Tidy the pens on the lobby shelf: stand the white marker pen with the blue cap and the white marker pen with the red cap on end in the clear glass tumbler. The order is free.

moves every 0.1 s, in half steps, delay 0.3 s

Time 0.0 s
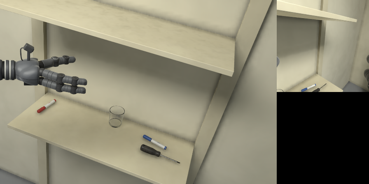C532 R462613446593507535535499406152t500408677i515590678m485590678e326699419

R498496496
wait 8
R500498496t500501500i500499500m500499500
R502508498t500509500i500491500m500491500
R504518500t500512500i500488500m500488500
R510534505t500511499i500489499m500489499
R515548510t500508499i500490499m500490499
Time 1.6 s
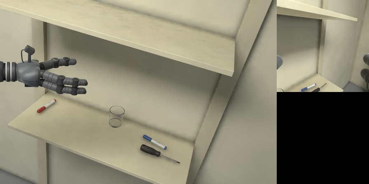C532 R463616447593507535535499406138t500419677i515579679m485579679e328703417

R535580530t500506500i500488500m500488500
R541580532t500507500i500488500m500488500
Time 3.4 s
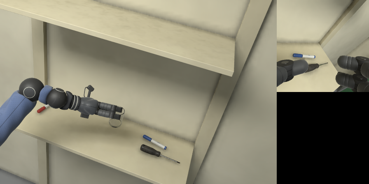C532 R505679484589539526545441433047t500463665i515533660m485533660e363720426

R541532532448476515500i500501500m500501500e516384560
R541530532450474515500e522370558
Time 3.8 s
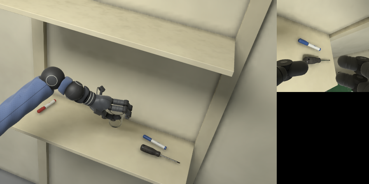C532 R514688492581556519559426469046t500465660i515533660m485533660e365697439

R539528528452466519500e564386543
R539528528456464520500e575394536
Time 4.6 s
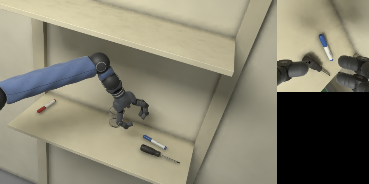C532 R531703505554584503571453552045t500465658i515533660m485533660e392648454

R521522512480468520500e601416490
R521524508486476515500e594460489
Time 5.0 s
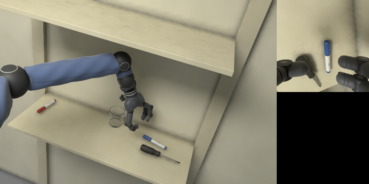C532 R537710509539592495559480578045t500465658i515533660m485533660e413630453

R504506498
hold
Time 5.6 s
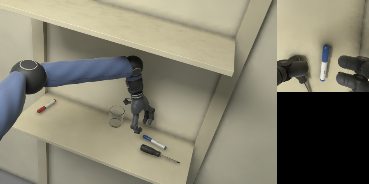C532 R540715511534594493552487584045t500465658i515533660m485533660e420627452

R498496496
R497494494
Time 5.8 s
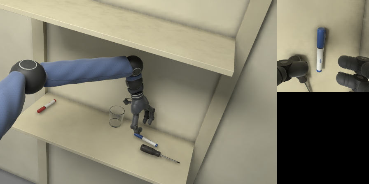C532 R540715510534594494552487584045t500465658i515533660m485533660e420628452

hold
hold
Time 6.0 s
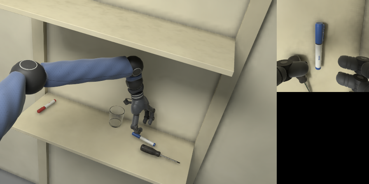C532 R541715510534594494552487584045t500465658i515533660m485533660e420628452

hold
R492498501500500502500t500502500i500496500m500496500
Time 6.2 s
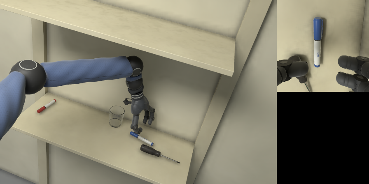C532 R540715510534594494552487584045t500465658i515533660m485533660e419628452

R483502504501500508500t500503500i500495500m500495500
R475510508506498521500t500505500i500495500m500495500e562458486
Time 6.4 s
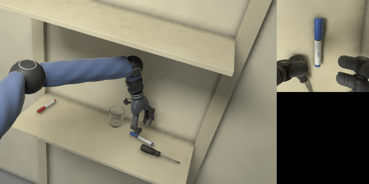C532 R540715510534594494552487584045t500465658i515533660m485533660e420628452

R471518507509496533500t500501500i500499500m500499500e593430473
R471532507509496531500t500503499i500499499m500499499e593452475
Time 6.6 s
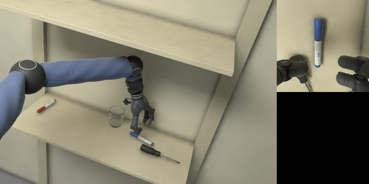C532 R539715511533594494552487584043t500466658i515532660m485532660e421627452

R475546506508496523500t500502500i500497500m500497500e572498485
R481552506505498513500t500501500i500499500m500499500e545526494
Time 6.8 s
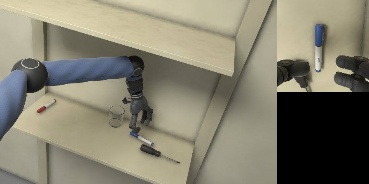C532 R535718512521598497553491585037t500469658i515529660m485529660e428618450

R490548503t500502499i500497499m500497499
R494538497t500501500i500499500m500499500
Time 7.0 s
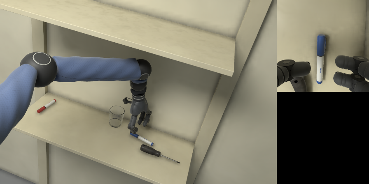C532 R533722513514599499552493585036t500470658i515528660m485528660e433616448

R499530494t500502499i500498499m500498499
R499518494t500500501i500500501m500500501
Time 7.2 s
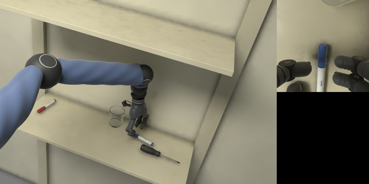C532 R531729515510599500552494585033t500471658i515527660m485527660e434619449

R498510496t500502500i500498500m500498500
Rt500500501i500500501m500500501
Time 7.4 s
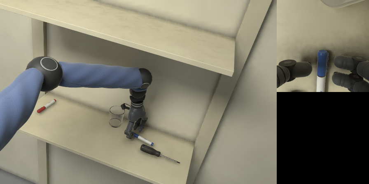C532 R531732514510599500552494585032t500471658i515526659m485526659e434622449

R498500498
hold
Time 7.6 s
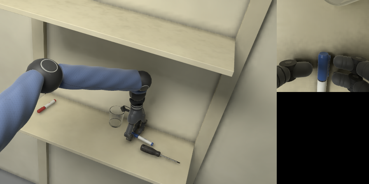C532 R531734514510599501552494585031t500472658i515526660m485526660e434623449

hold
R498500496
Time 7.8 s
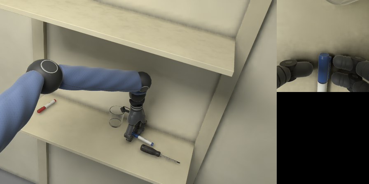C532 R531735514510599501552494585030t500473658i515525660m485525660e435623449

R498502496
Rt500500501i500501500
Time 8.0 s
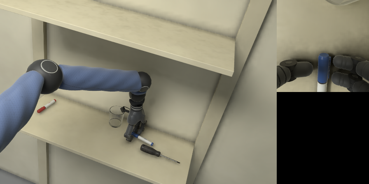C532 R531735514510599501552494585030t500472658i515525660m485525660e435623449

hold
hold
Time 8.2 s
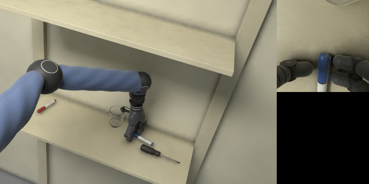C532 R531735514510599501552494585030t500473658i515526660m485525660e435623449

R500498498
R500494498t500503501i500496500m500496500
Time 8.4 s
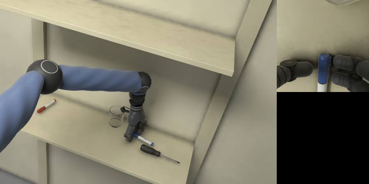C532 R531735514510599501552494585030t500473658i515526660m485525660e435623449

Rt500504501i500495500m500495500
Rt500505500i500495500m500495500
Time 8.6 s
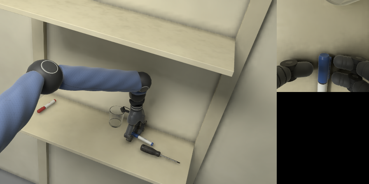C532 R531735514510599500552494585030t500473658i515526660m485525660e435623449

Ri500495500m500495500
Rt500503500i500495500m500495500
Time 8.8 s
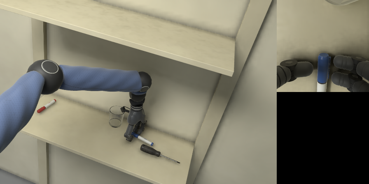C532 R531735514510599500552494585025t500475659i515523660m485523660e435623449

R498496496t500503500i500495500m500495500
Rt500499500i500495500m500499500
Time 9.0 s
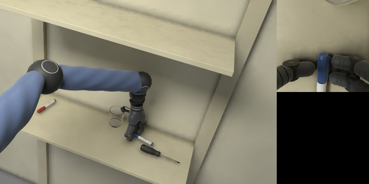C532 R531735514510599501552494585021t500477659i515521660m485521660e435623449

Rt500500499i500499499m500499499
Rt500503497i500498498m500497498
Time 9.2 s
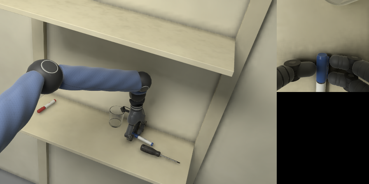C532 R531735514510599501552494585017t500478659i515519660m485518661e435623449

Rt500506497i500498498m500495498
Rt500506497i500497498m500496498
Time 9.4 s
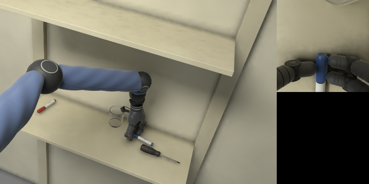C532 R531735514510599501552494585017t500477659i515517660m485518661e435623449

Rt500506498i500496498m500495498
hold
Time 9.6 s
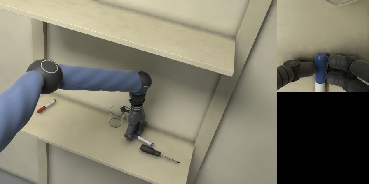C532 R531735514510599501552494585016t500478658i515517660m485517660e435623449

hold
Ri500495498
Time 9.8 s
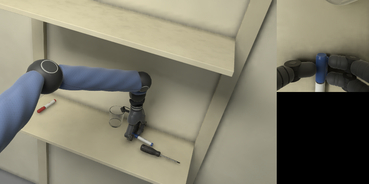C532 R531735514510599501552494585015t500479658i515517659m485517660e435623449

hold
hold
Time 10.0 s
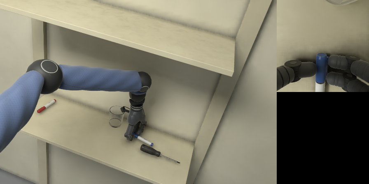C532 R531735514510599501552494585015t500479658i515517659m485517660e435623449

hold
hold
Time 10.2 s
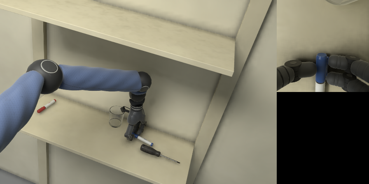C532 R531735514510599501552494585015t500479658i515517659m485516660e435623449

hold
R498494496
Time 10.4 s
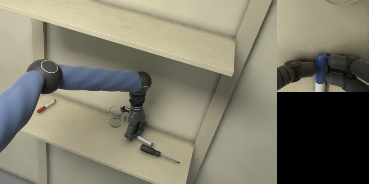C532 R531735514510599501552494585015t500479658i515517659m485516660e435623449

R498492496
R498490496
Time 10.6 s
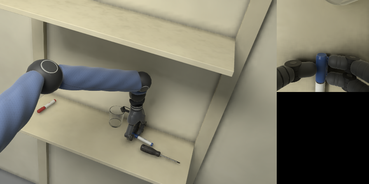C532 R531735514510599501552494585015t500479658i515517659m485516660e435623449

R498486496
R498478498
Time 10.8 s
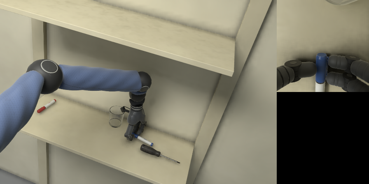C532 R531734514510599501552494585015t500479658i515517659m485516660e435623449

R498460498
R496442498500504498500
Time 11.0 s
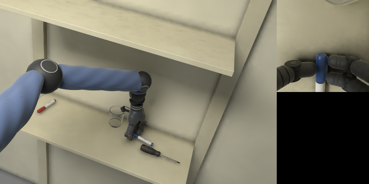C532 R531734514510599501552494585015t500479658i515517659m485516660e434622449

R490422501505516490500e476460498
R483408504512530483500e436452502
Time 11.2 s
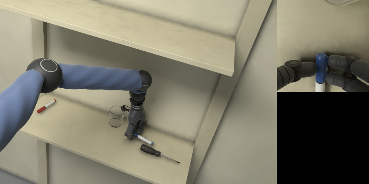C532 R531731514510599501552494585015t500479658i515517659m485516660e434620449

R479410508521546474500e399460506
R479422508527556469500e377474506
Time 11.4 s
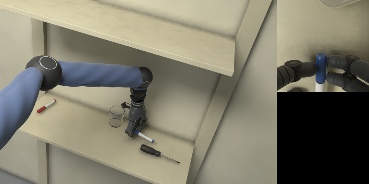C532 R531725514512599501554493584015t500479658i515517659m485516660e430615449

R479434510533560467500
R479440510537560468500
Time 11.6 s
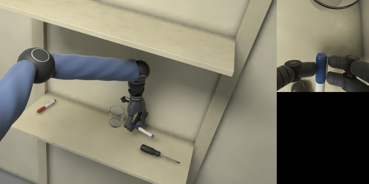C532 R530715516519598505564484575015t500479658i515517659m485516660e418609449

R479444512543558470500
R477446512547556471500e386514493
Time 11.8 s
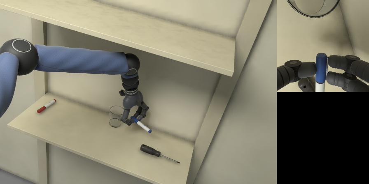C532 R527705517535593511578465552015t500479658i515517659m485516660e404606449

R475448514551554473500e393518489
R472452515555552473500e401526488
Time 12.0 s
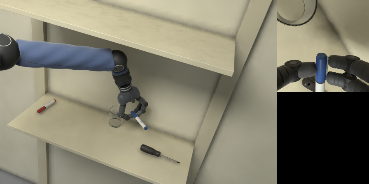C532 R526700519547587516582450528015t500479658i515517659m485516660e390605448

R474456516559548476500
R474460516561544476500
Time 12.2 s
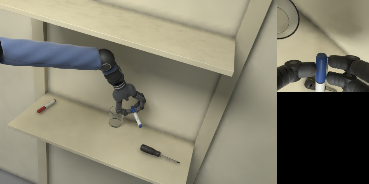C532 R524695520556581520581442508015t500479658i515517659m485516660e378605447

R472464515564540478500
R472468515568536479500e435554491
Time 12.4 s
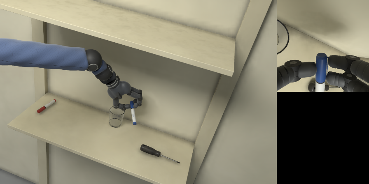C532 R521689523569568525572436474015t500479658i515517659m485516660e368607445

R474472516570530479500e442558492
R474476516572526481500e452566495
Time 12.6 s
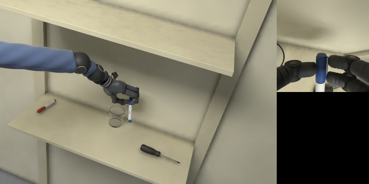C532 R519686524576559527565438456015t500479658i515517659m485516660e359611443

R474482518572522483500e462574498
R476486516568516483500e474576501
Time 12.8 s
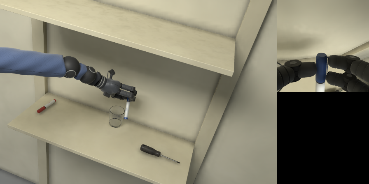C532 R517682526583547530553448433015t500479658i515517659m485516660e352615442

R479492514558510486500
R479494514547506489500
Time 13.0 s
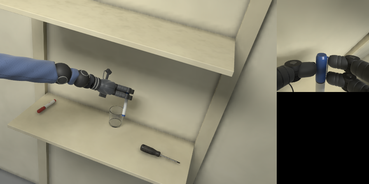C532 R514679528588533533544465417015t500479658i515517659m485516660e348621441

R481496514531504491500
R483500512517502496500
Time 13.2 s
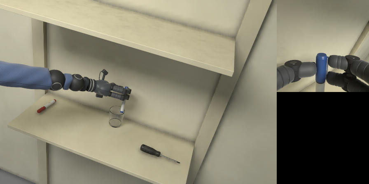C532 R512678531592518535537487408015t500479658i515517659m485516660e345626441

R489500505
R496498500502500498500
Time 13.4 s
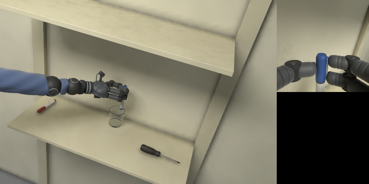C532 R510677533593511535535498406015t500479658i515517659m485516660e344631441

R498496496
hold
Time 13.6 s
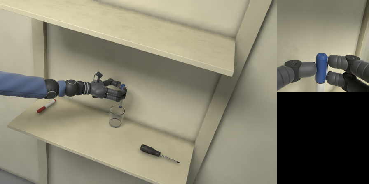C532 R508678534593509535535500406015t500479658i515517659m485516660e344632441

hold
hold
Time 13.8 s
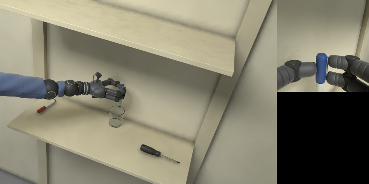C532 R508678534593509535535500406015t500479658i515517659m485516660e343633441

R500494496
hold
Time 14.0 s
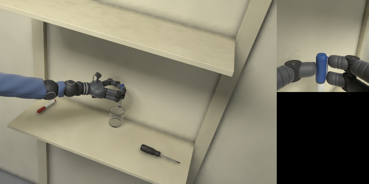C532 R508678534593508535535500406015t500479658i515517659m485516660e343633441

hold
hold
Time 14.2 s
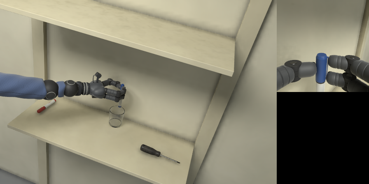C532 R508678534593508535535500406015t500479658i515517659m485516660e343633441

R502500498
R506506499500500502500
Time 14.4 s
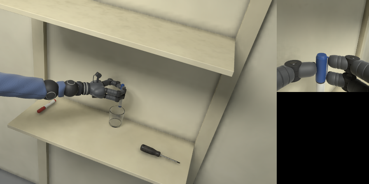C532 R508678534593508535535500406015t500479658i515517659m485516660e343633441

R508522497
R506534497502500502500e519522510
